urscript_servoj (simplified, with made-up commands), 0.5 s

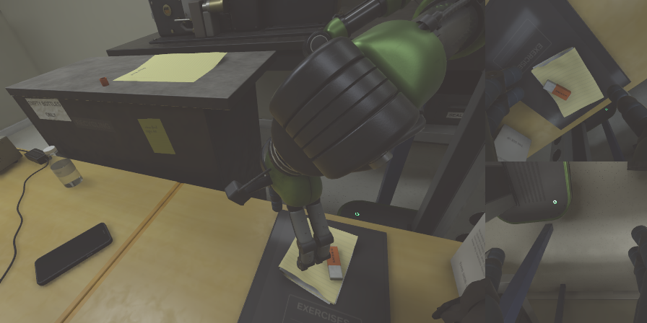R joints -30 0 66 21 -107 33, 275 -68 815, -11 -8 -99, 99 -5 -10, 126, tips 0 -75 146, 12 74 147, -12 74 147. L joints 62 1 83 38 -99 70, 307 505 910, 0 0 -100, 66 -75 0, 87, tips 0 52 146, 12 -53 147, -12 -52 147. Torso joints 838. Camera 252 729 1219, 38 -70 -60, -91 -38 -13
right: servoj([-0.5213, -0.0055, 1.1502, 0.3594, -1.8665, 0.5737])
right: rq_move(0)
right: set_thumb([0.000, -0.075, 0.146])
right: set_index([0.012, 0.074, 0.147])
right: set_middle([-0.012, 0.074, 0.147])
left: servoj([1.0836, 0.0201, 1.4483, 0.6571, -1.7211, 1.2241])
left: rq_move(78)
left: set_thumb([0.000, 0.052, 0.146])
left: set_index([0.012, -0.053, 0.147])
left: set_middle([-0.012, -0.052, 0.147])
set_torso([0.838])

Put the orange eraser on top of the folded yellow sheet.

right: servoj([-0.5209, -0.0045, 1.1486, 0.3592, -1.8666, 0.5733])
left: servoj([1.1251, -0.0068, 1.3130, 0.4936, -1.7952, 0.8031])
left: rq_move(103)
left: set_thumb([0.000, 0.047, 0.146])
left: set_index([0.012, -0.047, 0.147])
left: set_middle([-0.012, -0.046, 0.147])
